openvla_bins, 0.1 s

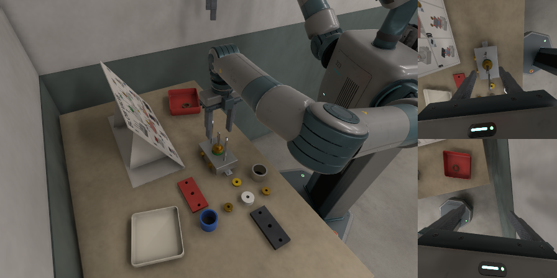R 8 -572 1061, -2 71 71, -15 -70 70, 128. L 34 -27 804, -2 71 71, 88 -32 35, 67. Base. Camera 694, 2 -71 -71

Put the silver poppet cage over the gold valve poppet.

128 128 128 128 128 128 255 142 130 119 128 128 128 134 128 128 128
